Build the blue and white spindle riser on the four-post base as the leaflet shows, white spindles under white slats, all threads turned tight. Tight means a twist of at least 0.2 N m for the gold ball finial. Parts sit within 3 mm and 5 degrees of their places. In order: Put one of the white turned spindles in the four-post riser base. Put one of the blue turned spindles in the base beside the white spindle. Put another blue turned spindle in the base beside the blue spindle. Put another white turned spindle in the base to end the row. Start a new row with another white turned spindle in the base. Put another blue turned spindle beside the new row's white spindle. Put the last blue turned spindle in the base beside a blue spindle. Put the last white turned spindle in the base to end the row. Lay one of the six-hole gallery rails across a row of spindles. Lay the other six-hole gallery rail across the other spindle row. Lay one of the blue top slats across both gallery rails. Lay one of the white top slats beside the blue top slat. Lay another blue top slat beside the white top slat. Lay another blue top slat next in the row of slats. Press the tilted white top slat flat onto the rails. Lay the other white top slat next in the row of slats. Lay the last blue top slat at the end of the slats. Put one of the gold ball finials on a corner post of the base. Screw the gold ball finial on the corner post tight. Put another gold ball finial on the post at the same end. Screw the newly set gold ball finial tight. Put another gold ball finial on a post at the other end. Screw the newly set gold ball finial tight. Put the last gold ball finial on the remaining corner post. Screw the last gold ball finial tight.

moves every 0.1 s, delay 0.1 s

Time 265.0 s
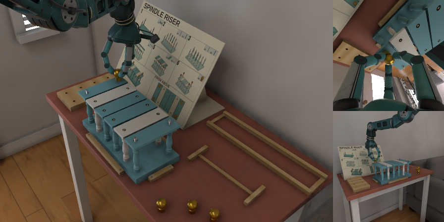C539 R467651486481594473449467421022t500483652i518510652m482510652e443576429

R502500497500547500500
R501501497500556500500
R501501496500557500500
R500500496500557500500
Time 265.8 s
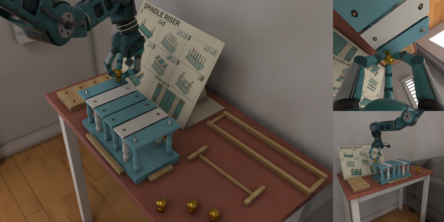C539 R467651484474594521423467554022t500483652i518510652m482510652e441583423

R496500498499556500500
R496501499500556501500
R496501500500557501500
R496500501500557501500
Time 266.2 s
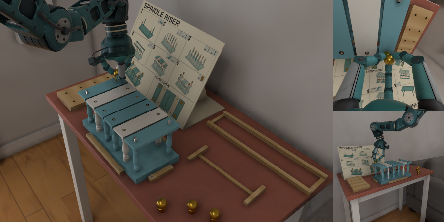C539 R466651484498594533490467594022t500483652i517510652m482510652e439584421

R496500502500557500500
R496500503500556500500
R497500503500556501500
R498500504500557501500i489495495m512492494
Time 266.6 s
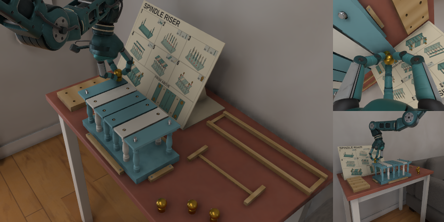C539 R466651484523594524563467570022t500483652i517510652m482511652e438584423

R498500504500557500500
R499500504501557500500
R500500504501557501500
R501500504501557501500
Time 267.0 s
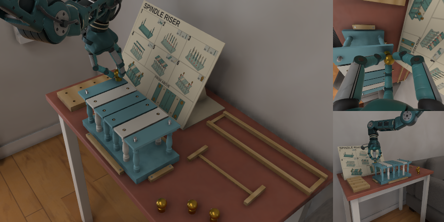C539 R465651485533594498594467498022t500483652i517510652m482511652e439581426

R501501504501556500500
R502500503501556500500
R503500503500556500500
R503501502500557500500
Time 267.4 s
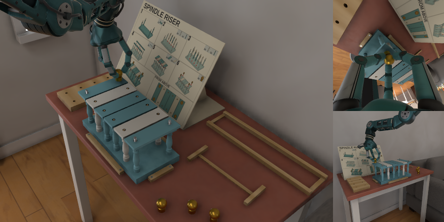C539 R466651486523595477569468435022t500483652i518510652m482510652e440579427

R503501502500557500500
R504500501501557500500
R503500500501553499500
R502501500500533499500
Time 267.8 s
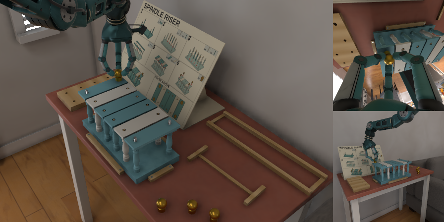C539 R467651486495595468489468406022t500483652i518510652m482510652e442577429

R500501501500512500500
hold
hold
R500501501496500500500t500507497i491496496m509494495
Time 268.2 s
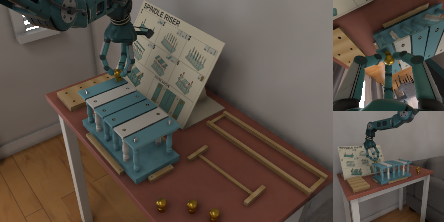C539 R467651486491595469479468408022t500483652i518510652m482511652e442576429

R499501501494496500500t500502499i497499499m503498499
R498501501495476499500t500499500i501500500m499500500
R497500500498454500500
R496500499499444500500t500498500i501501500m499501500
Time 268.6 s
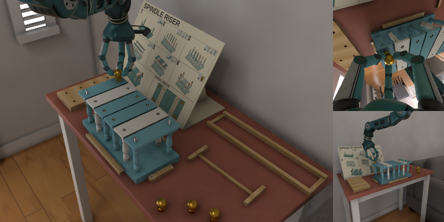C539 R466651487504593462510462408025t500482652i519511652m480512652e442572433

R497500498500443500500t500497500i502501500m498501500
R498500497500442501500t500496500i503502500m497502500
R499500497500442501500i502501500
R499500498500443500500t500496500m499500500
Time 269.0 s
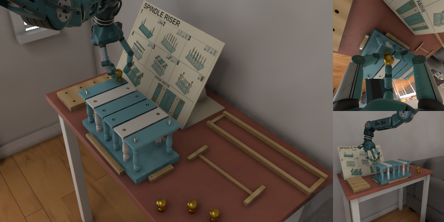C539 R466651486531593479576462448032t500478652i521512652m477513652e439578428

R499500498500443500500m501499500
R500500497500443500500
R501500497499443500500t500499500
R501500497499443500500
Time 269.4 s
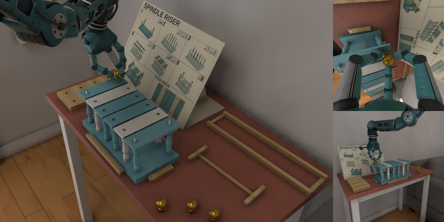C539 R466651486538592506591462513033t500475652i522512652m478513652e437583424

R502500498499443500500
R502501499499443500500
R502500500500442500500
R502500499500442500500
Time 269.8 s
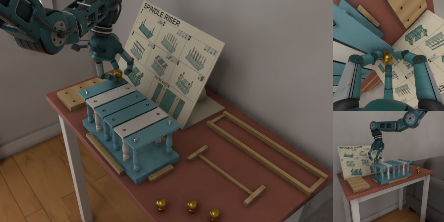C539 R466651485521592532550462578033t500475652i522512652m478512652e438586420

R502500499499443500500
R503500500499443500500
R503500502500442500500
R502500502500442500500
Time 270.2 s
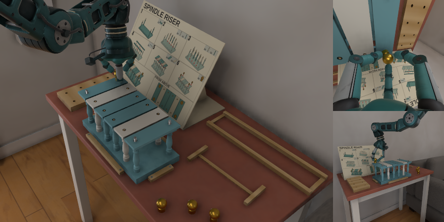C539 R467651486485592535464462585033t500475652i522512652m478512652e441584421

R501500502500443500500
R501500502500443500500
R501500502500443499500
R501499502500442499500
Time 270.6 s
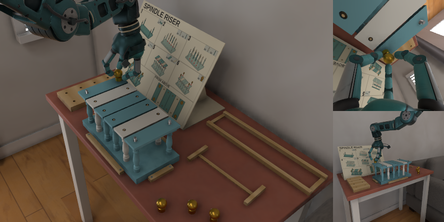C539 R467651486464592512412462529033t500475652i522512652m479512652e444579426

R499499503500443500500
R499500503501443500500
R499500502501447500500
R500500501501467499500
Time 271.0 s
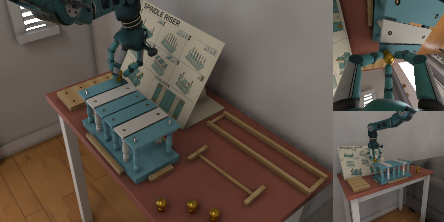C539 R467651486467592481420462454033t500475652i522513652m479512652e445573431

R500500501500488499500
R500500500500498500500
hold
hold
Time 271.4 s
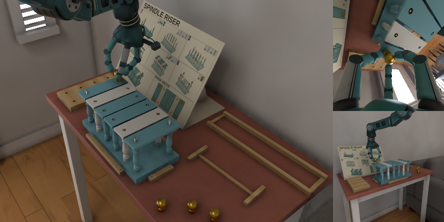C539 R467651486469593478425462446034t500475652i522513652m479512652e445572432

hold
R500500498t500503500i498499500m502499500
R499500497t500505500i496498500m504498500
R499500497m504498500
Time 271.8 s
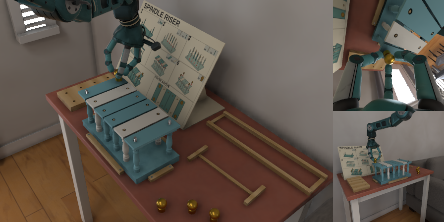C539 R467651486469593478425462446030t500477652i520512652m480512652e445573431

Rt500505500i496498500m504498500
R500500500500501500500t500499500i496498500m504497500
R500500500500505500500t500501500i499500500m501499500
R500500498500523500500t500505498i495497497m506497497
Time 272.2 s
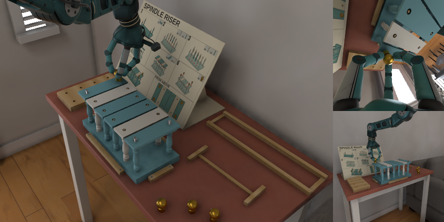C539 R467651485469593479423462448025t500478653i518511653m482510653e445574430

R501500497500544500500t500510496i490494494m510494494
R501500496500555500500t500513495i487492493m514492493
R500500496500557500500t500512495m513493493
R499500496499558500500
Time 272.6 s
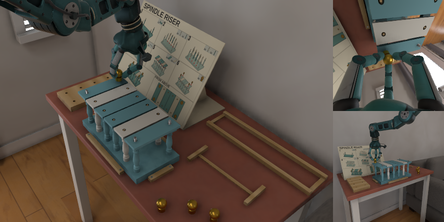C539 R467651485463593506408462513022t500480652i517510652m484509652e444580425

R499499497499558500500
R498499497499557500500
R497499497500557501500
R497500498500557501500
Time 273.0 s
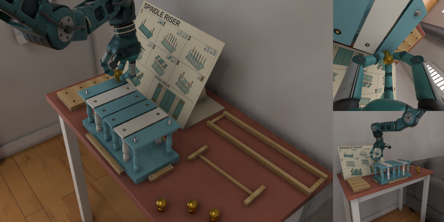C539 R467651485480593532450462578022t500480652i517510652m484509652e441585420

R497499499500557501500
R497499500500557500500
R497499500500557500500
R497499501500557501500
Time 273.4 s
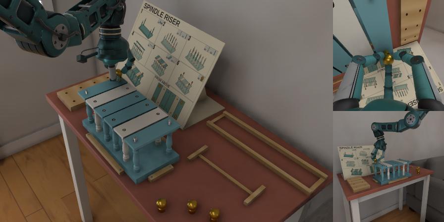C539 R466651485511592536526462589022t500480652i517510652m484509652e438587419

R498499502500558501500
R498499502500558500500
R499499503500558500500
R499499503501557500500
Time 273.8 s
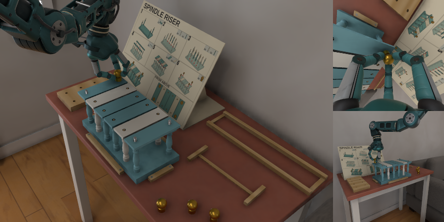C539 R466651485535593515584462539022t500480652i517510652m484509652e437585422

R500499503501557500500
R501499503501557500500
R501499503501558500500
R502499503501558500500
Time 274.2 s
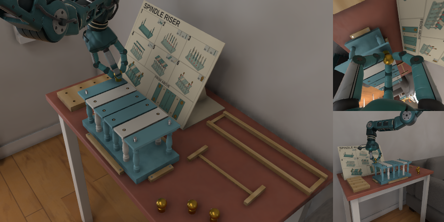C539 R466651485534593484584462462022t500480652i517510652m484509652e438580427

R503499503500557500500i489492494
R503499502500557500500i489492494m512492494
R503500501501557499500i489492494m512492494
R503500501501557499500i489492494m512492494
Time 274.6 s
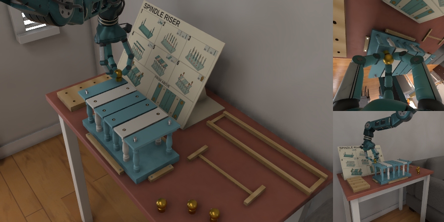C539 R466652485510593463526462411022t500480652i517510652m484509652e441574432

R503499500500553499500i489492494m512492493
R502499500500534500500i489492494m512492493
Ri489492494m512492493
Ri489492494m512492494
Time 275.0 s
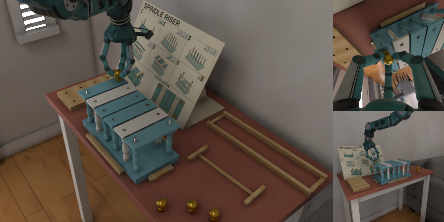C539 R466652486491593463479462410022t500480652i517510652m484509652e444572433

Ri489492494m512492494
Ri489491494m512492494
Ri489491494m512492493
Ri489491494m512492493
Ri489491494m512492493
Ri489491494m511492494
Ri489491494m511492494
Ri489491494m511492494
Ri489491494m511492494
Ri489491494m511492494
Rt500506497i494495497m506496497
Rt500501500i499500500m501500500
R499498500500488500500t500499500i501500500m499500500
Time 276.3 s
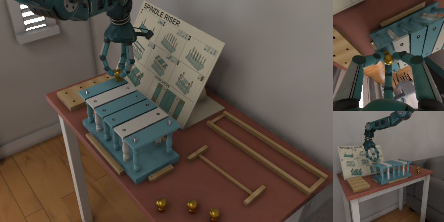C539 R466652486491593463480462410023t500480652i517510652m483510652e443572433

R498499499500465500500t500498500i501501500m499501500
R497500499500448500500t500498499i502501499m498501499
R496500498500443500500t500498499m498501499
R497500498500442500500t500497500i502501500m498501500
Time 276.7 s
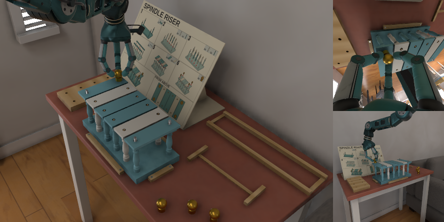C539 R466651485512593464530462412028t500477652i519511652m482511652e440576430

R498501498500443500500t500498500m497501500
R499500498500443500500
R499500497499443500500
R500500497499443500500i501501500
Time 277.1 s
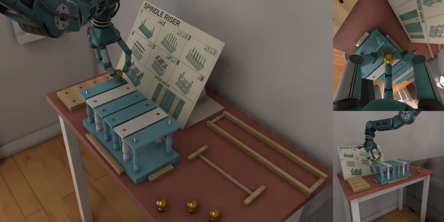C539 R466651485535593486586462465032t500475652i521512652m479512652e438582425

R501500497499443501500
R501500497500443501500
R501500498500443500500
R502501498500443500500
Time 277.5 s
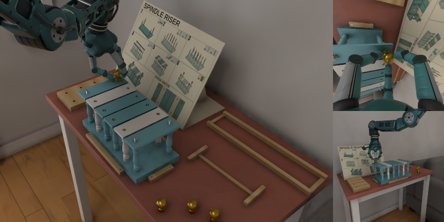C539 R466651485533593517583462541033t500475652i522512652m479512652e437586420

R502500499499442500500
R502500499499443500500
R502500500500443500500
R503500501500443500500
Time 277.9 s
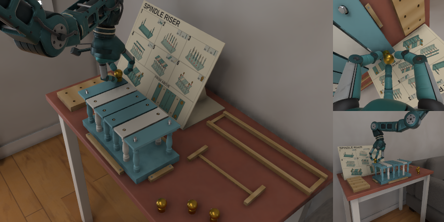C539 R466651485509593537523462590033t500475652i522513652m479512652e439586419

R502500500500442500500
R502500501500442499500
R502500502500442499500
R501500502500443500500
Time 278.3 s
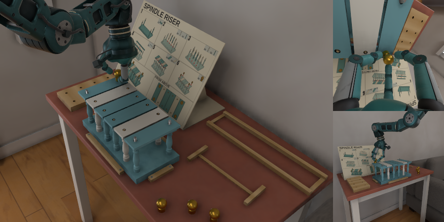C539 R467651485482592533455462581033t500475652i522513652m479512652e441584421

R501499502500443500500
R501500502500443499500
R500500503500443499500
R499500503500443500500
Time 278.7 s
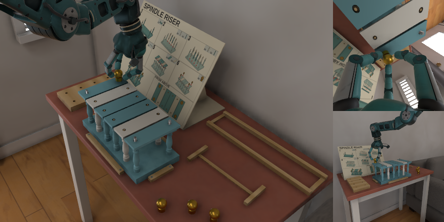C539 R467651485462593504408462510033t500475652i522513652m479512652e444578427

R499499503501443500500
R500500502501455500500
R500500501500478500500
hold
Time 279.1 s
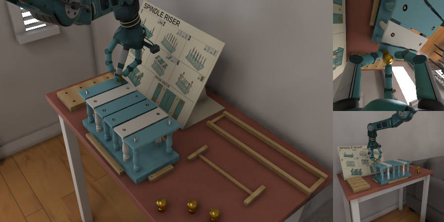C539 R467651485469592478424462447033t500475652i522513652m479512652e445573431

hold
hold
hold
R500501499
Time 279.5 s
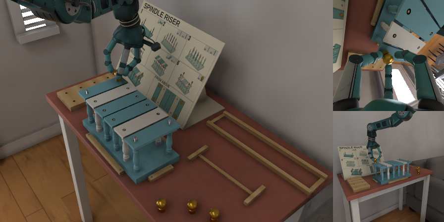C539 R467651485469592478425462446033t500475652i522513652m479512652e445573431

hold
hold
hold
R500500501t500504500i497498500m503498500
hold
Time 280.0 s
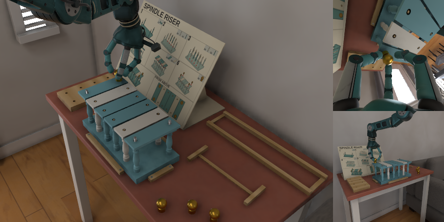C539 R467651485469592478425462446032t500476652i521512652m479512652e445573431

Rt500504500
Rt500504500i497498500m503498500
Rt500499500i497498500m503498500
R500499500500504500500t500499500i496498500m503498500
R500500499500524500500t500504499i497498499m503498499
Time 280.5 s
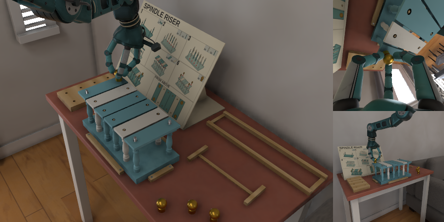C539 R467651485469592478424462447026t500478653i518511652m482510652e445573431

R501500498500545500500t500509497i492495496m508496496
R501500497500555499500t500511495i488493493m512493493
R500500497500557499500t500511495i488493493
R499499497500557500500i488493493
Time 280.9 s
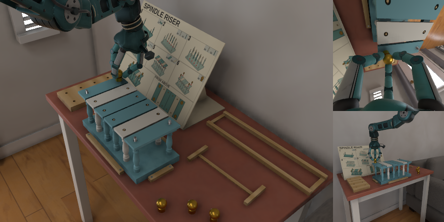C539 R467652485463593502407463504023t500480652i517510652m484509652e444579426

R499499497500557500500
R498499497500557500500m512494494
R497499498500558501500
R497499498500557501500
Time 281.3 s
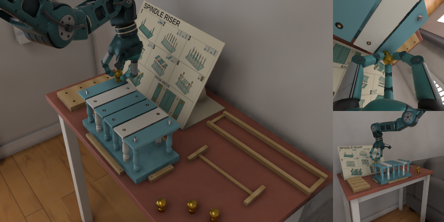C539 R467652485477593530442462572022t500480652i517510652m484509652e441585420

R497499499499557501500
R497499500499557501500
R497499501500557500500
R497499501500557500500
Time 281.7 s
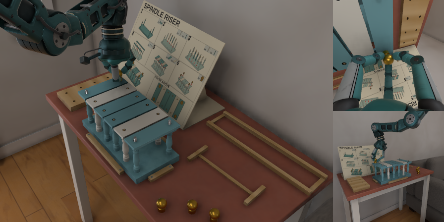C539 R466652485507593537516462591022t500480652i517510652m484509651e438586419

R497499502500558500500
R498499503501558500500
R499499503501557500500
R499499503501557500500
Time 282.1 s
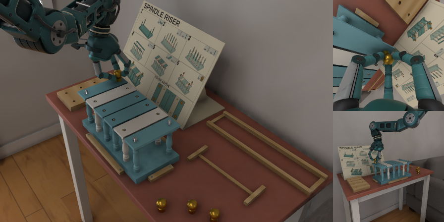C539 R466652485533592519580462547022t500480652i517510651m484509651e437585422

R500499504501557500500
R501499504501557500500
R501499504501557500500t500511495i488494494m512494494
R502499503501558500500
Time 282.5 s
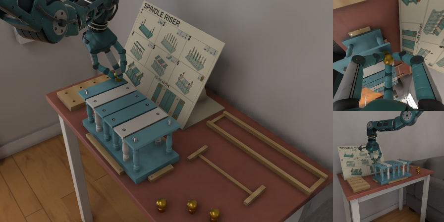C539 R466652485536592487588462471022t500480652i517510651m484509652e438580427

R502499503501558500500
R503499502501557500500
R503499501501557500500i488494494m512494494
R503499501500557499500i488495494m512494494
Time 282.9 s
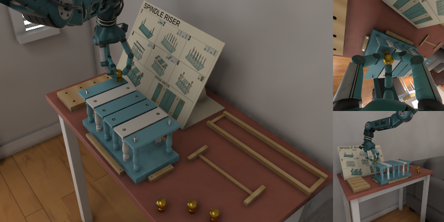C539 R466652486514593465536462415022t500480652i517510651m484509652e442574432

R503499500500553499500i488495494m512494494
R502499500500534499500i488495494m512495494
Ri488495494m512495494
Ri488495494m512495494
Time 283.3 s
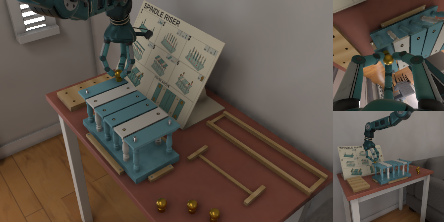C539 R467652486491593463479462410022t500480652i517510652m484509652e444571433

Ri488495494m512495494
R499499500500500500500i488495494m512495494
Ri488495494m512495494
Ri487495494m512495494
Rt500506498i494497498m506497498
Rt500501500i499500500m501500500
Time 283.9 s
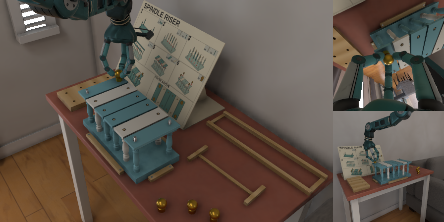C539 R467652486491593463479462410023t500480652i517510652m484509652e443571433

R499499500500487500500t500499500i501500500m499500500
R498499499500464500500t500498500i501501500m499501500
R497500499500448500500t500498499i502501499m498501499
R496500499500444500500
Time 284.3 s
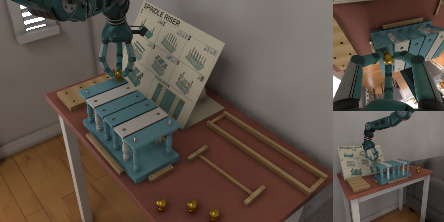C539 R466652486508593463520462410027t500477652i519511652m482510652e442574432

R497500498500443500500t500499500
R498500498500442501500t500499500
R499501498499442501500
R499500498500443500500
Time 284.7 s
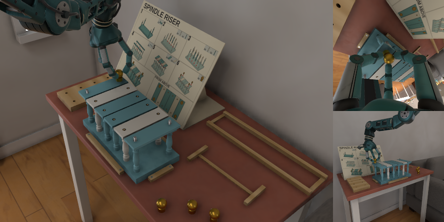C539 R466652485533593482582462456030t500476652i521512651m481511651e438580427

R500500497500443500500m499501500
R501500497499443500500i500500501m498501501
R501500497499443500500t500499501i501500501
R501500498500443500500m498501501
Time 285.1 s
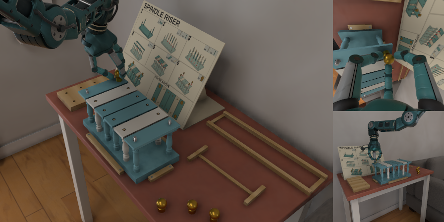C539 R466651485536592513586462533031t500476652i521512652m479512652e437585422

R502501498500443500500
R502500498499443500500
R502500499499443500500i501500500
R502500500500443500500
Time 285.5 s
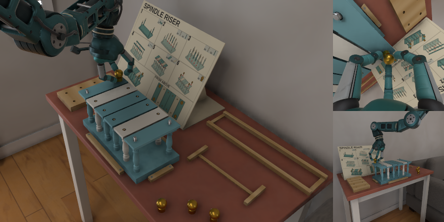C539 R466652485513593536532462587033t500475653i521512652m478512652e438586419

R503500500500442500500
R503500501500442500500
R502500502500442500500
R501500502500443499500
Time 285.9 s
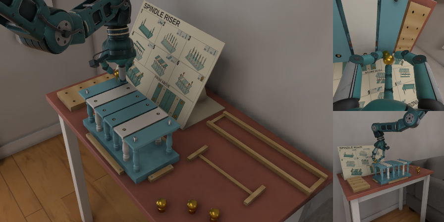C539 R467652485481592533455462581033t500475653i522513652m478512652e441584421

R501500501500443499500
R501499502500443499500
R501499502500443500500
R500500503500442500500
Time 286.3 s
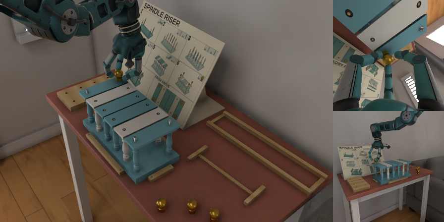C539 R467652485464593512412462529033t500475653i522513652m478512652e443580424

R500500503500443500500
R499500503501443500500
R499500502501456499500
R500500501501478499500
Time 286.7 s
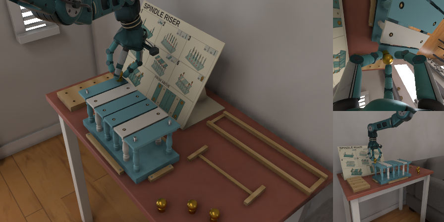C539 R467652486468593479422462450033t500475653i522513652m478512652e445573431

hold
hold
hold
Rt500506500i496498500m504498500
